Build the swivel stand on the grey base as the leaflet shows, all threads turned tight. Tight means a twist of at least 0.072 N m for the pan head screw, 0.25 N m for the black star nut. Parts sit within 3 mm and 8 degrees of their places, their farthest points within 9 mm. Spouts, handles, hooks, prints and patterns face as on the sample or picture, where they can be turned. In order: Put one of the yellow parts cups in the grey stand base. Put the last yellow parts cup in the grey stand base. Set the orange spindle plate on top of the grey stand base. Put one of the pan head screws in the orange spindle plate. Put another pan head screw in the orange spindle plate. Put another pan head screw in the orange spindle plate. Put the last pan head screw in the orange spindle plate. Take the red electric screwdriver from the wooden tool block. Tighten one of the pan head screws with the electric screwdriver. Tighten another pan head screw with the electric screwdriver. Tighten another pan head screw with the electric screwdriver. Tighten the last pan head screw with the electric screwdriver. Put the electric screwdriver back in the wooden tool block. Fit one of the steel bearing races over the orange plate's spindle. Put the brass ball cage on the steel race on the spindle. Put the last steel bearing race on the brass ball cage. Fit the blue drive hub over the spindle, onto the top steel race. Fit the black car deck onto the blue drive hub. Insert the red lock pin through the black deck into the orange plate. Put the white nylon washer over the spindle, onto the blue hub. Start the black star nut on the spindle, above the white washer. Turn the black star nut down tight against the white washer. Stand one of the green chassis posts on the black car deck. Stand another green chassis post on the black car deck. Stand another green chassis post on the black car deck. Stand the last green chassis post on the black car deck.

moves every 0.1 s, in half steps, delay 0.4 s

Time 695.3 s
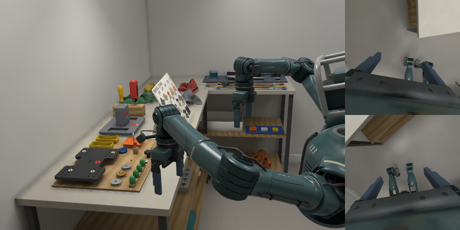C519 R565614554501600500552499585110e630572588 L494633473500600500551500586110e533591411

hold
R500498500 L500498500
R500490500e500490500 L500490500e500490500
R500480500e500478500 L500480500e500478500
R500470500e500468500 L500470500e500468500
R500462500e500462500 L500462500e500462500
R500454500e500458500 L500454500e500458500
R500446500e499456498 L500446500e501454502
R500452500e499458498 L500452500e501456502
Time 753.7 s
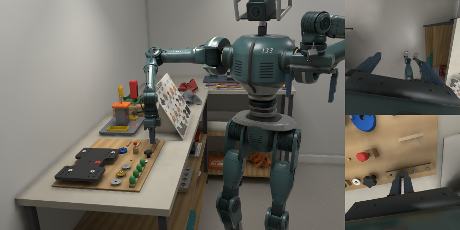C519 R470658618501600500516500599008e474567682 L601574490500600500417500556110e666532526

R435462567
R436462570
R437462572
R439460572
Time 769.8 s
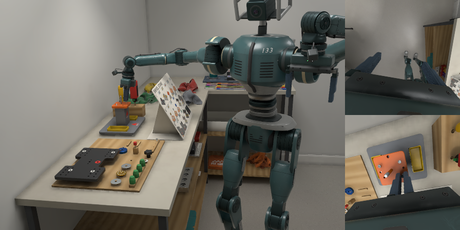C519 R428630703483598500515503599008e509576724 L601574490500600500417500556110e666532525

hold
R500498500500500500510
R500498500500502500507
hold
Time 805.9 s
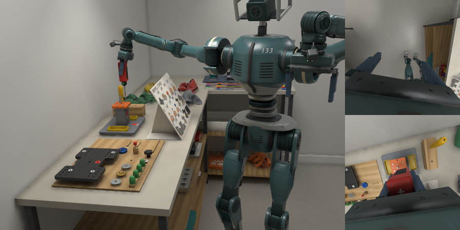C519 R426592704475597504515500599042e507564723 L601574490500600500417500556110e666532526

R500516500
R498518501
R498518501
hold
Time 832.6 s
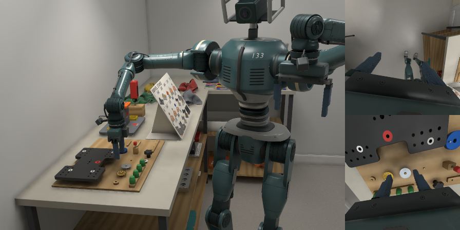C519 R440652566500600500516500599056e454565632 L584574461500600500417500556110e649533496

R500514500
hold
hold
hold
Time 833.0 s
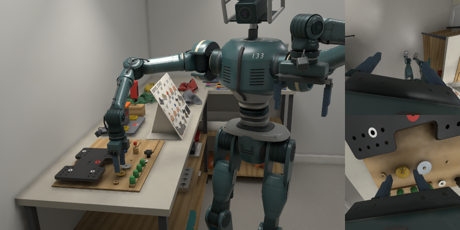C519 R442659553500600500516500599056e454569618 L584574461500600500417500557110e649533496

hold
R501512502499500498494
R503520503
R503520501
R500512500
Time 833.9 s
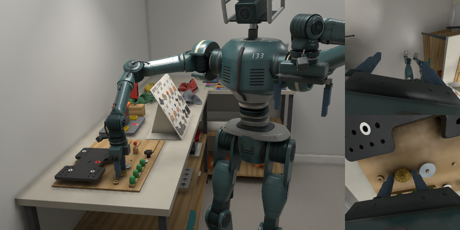C519 R442664553501600500516500599050e455572617 L584574461500600500417500557110e649533496

hold
hold
hold
hold
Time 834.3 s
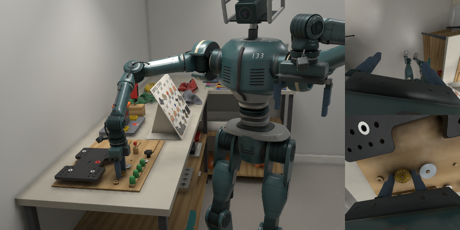C519 R442665553501600500516500599046e455572617 L584574461500600500417500557110e649533496

R500492500
R499480503
R497460518
R494446540
R489448566e494468575
R486458588e498470593
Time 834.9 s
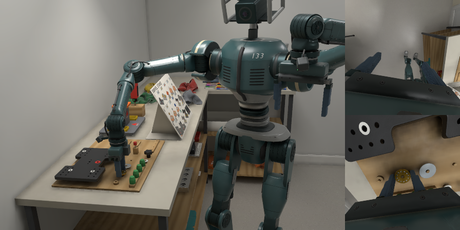C519 R442664553501600500516500599041e455572617 L584574461500600500417500557110e649533496

R485466599
R484468603
R484470602
R484470602
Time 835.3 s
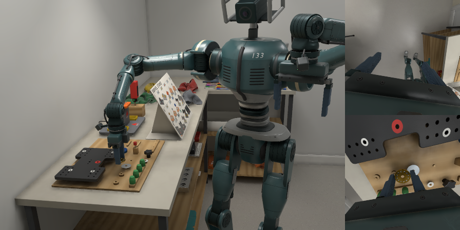C519 R441654564501600499516501599041e454567628 L584574461500600500418500557110e649533496

R484470603
R486470603
R486470601
R486470601
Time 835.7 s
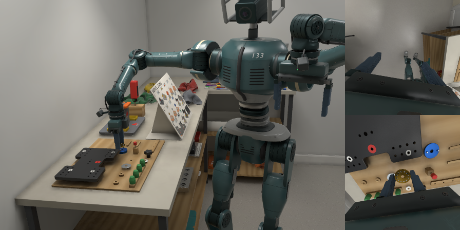C519 R437647586501600499516501599041e457564650 L584574461500600501417500557110e649533496

R484470602
R484470603
R486470601e555520554
R486470601
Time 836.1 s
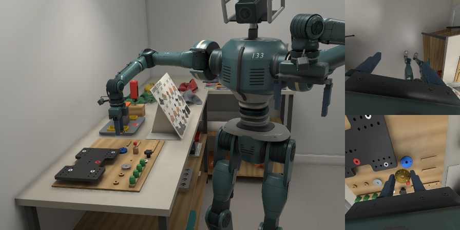C519 R434640608501600499516501599041e467567671 L584574461500600501417500557110e649533496

R486470601
R484470603
R484470602
R486472601
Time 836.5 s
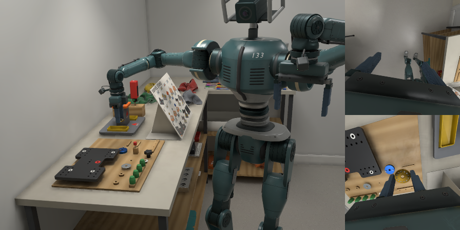C519 R431633630500600499516501599041e479570685 L584574461500600500418500557110e649532496

R486470601e531508518
R484470602
R484470602
R486472601
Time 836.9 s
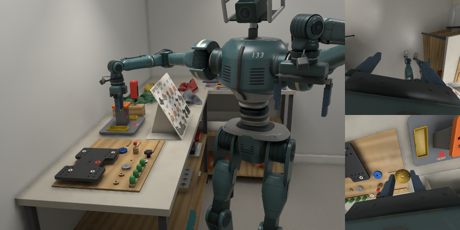C519 R428627653500600499516501599041e490572693 L584574461500600500417500557110e649532496

R486474601
R485480599
R487492586
R491504564
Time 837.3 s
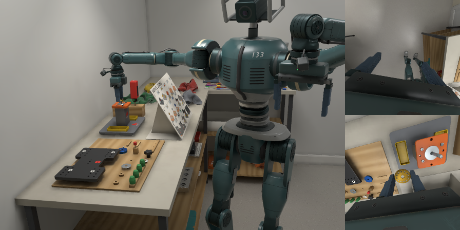C519 R425621672500600499516501599041e496573696 L584574461500600500417500556110e649532496

R494514533
R497520509e497510499
R497514499
hold
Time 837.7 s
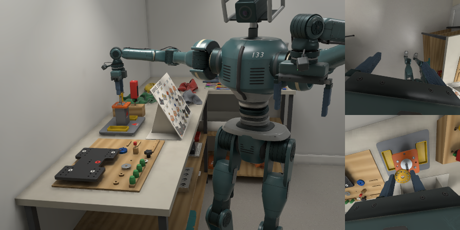C519 R423617695500600500516500599041e497570697 L584574461500600500417500557110e649532496

hold
hold
hold
R502506499
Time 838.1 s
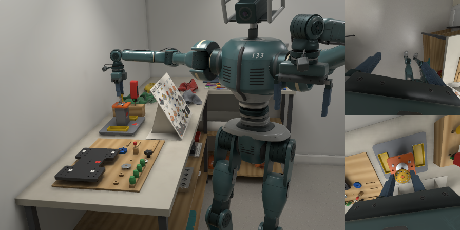C519 R422620698500600500516500599041e496571697 L584574461500600500417500557110e649533496

R502510499
R502512499
R499512498
hold
R500502500
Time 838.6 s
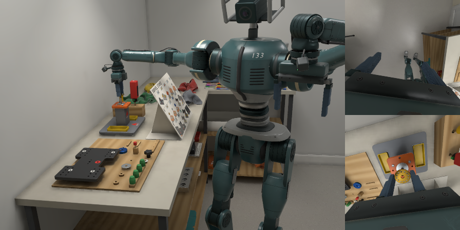C519 R422621697500600500516500599041e497572697 L584574461500600500418500557110e649533496

hold
hold
hold
R500514500
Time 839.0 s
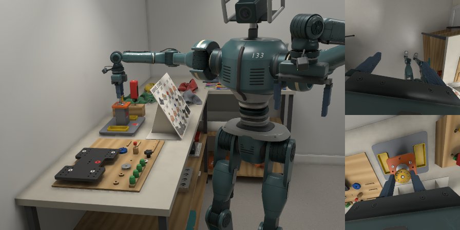C519 R422623697500600500516500599041e497572697 L584574461500600500418500557110e649533496

R500530500
R500538500
R500536500
R500528500
R500520500
hold
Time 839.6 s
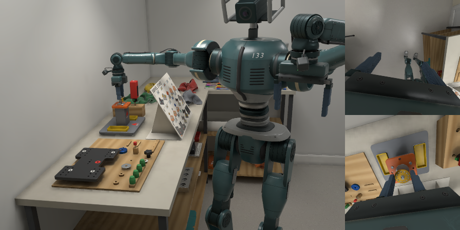C519 R422625697500600500516500599041e497573697 L584574461500600500417500557110e649533496

hold
hold
R500504500500500500510
R500504500500500500509
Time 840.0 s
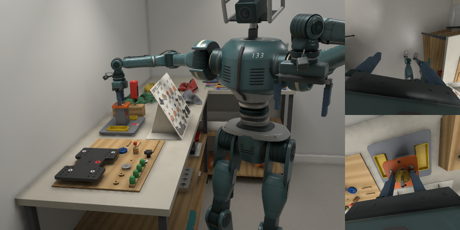C519 R422632697500600500516500599041e497574697 L584574461500600500417500557110e649533496

hold
hold
hold
hold
hold
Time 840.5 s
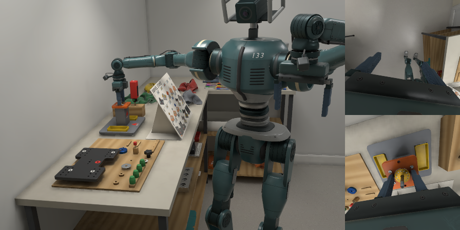C519 R422632697500600500516500599050e497574697 L585574461500600500418500557110e649533496

R500492500
R500480500
R500456500
R503436495500500500506
R505434475e501488502
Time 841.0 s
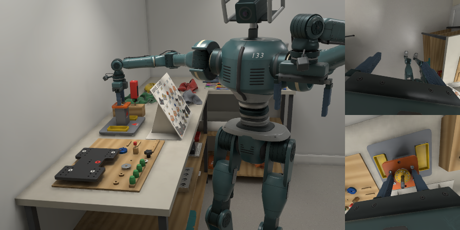C519 R422633697500600500516500599050e497574697 L584574461500600500417500557110e649533496

R510446453e503498501
R514476426
R517504409
R517522402
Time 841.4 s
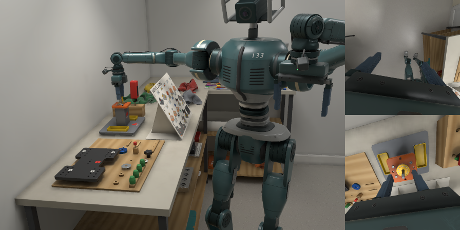C519 R422622696500600500516500599055e497572697 L584574461500600500417500557110e649533496

R517530400
R517534402
R518534404
R518534404e474506485
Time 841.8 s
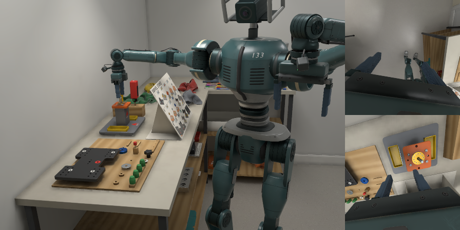C519 R425618679500600500516500599056e498572697 L584574461500600500417500557110e649532496

R518534404e469506481
R517534402e461500475
R517534402500500500500e455492470
R518534404e454488468
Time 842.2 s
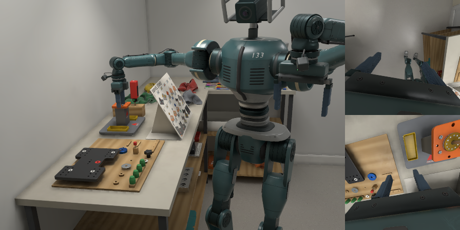C519 R429626658500600500516500599056e495572696 L584574461500600500417500557110e649532496

R518534404e449490459
R518534404
R515532403
R517534402
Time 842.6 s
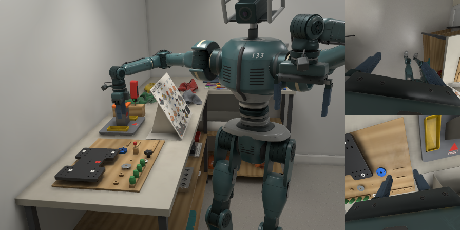C519 R433633637500600500516500599056e486572691 L584574461500600500417500556110e649533496

R517534402
R518534404
R518534404
R518532404498500501500
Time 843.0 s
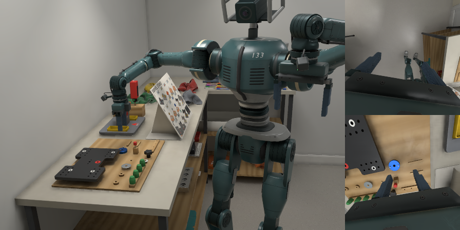C519 R436641616500600500516500599056e474569680 L584574461500600500418500557110e649532496

R517534402
R517534402e466496400
R517532407e477498400
R514530424
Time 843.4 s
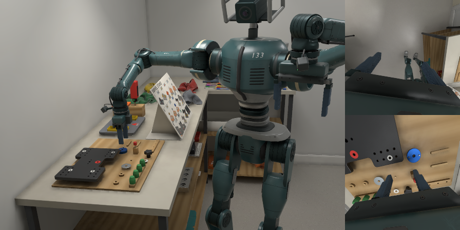C519 R440648595501600500516500599056e462565663 L584574461500600500417500557110e649532496

R512528444
R506524471
R501522491
R498514501
